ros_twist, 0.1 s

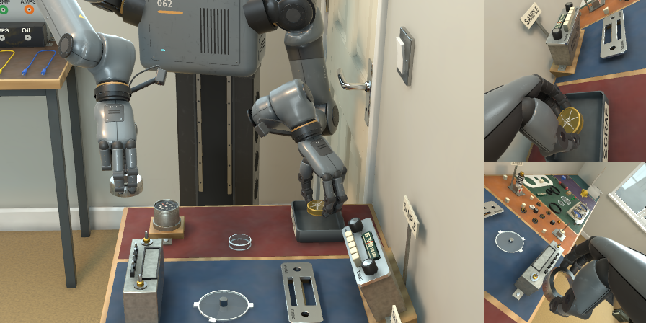R 655 4 996, 1 0 -100, 95 31 1, 50, tips 16 13 124, 27 80 125, 6 80 125, -14 43 56. L 422 330 854, 0 1 -100, -64 -77 0, 38, tips 17 -18 123, 26 -74 124, 6 -72 125, -14 -43 57. Camera 1886 454 1631, -89 -17 -42, -19 98 0

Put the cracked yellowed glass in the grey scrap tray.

right_twist: {linear: {x: 0.000, y: 0.000, z: 0.000}, angular: {x: 0.00, y: 0.00, z: 0.00}}
right_gripper: {position: 0.035}
right_thumb: {thumb_x: 0.000, thumb_y: 0.000, thumb_z: 0.000}
right_index: {index_x: 0.000, index_y: 0.000, index_z: 0.000}
right_middle: {middle_x: 0.000, middle_y: 0.000, middle_z: 0.000}
right_ring: {ring_x: 0.000, ring_y: 0.000, ring_z: 0.000}
left_twist: {linear: {x: -0.003, y: -0.001, z: -0.076}, angular: {x: 0.00, y: 0.00, z: 0.00}}
left_gripper: {position: 0.023}
left_thumb: {thumb_x: 0.000, thumb_y: 0.000, thumb_z: 0.000}
left_index: {index_x: 0.000, index_y: 0.000, index_z: 0.000}
left_middle: {middle_x: 0.000, middle_y: 0.000, middle_z: 0.000}
left_ring: {ring_x: 0.000, ring_y: 0.000, ring_z: 0.000}
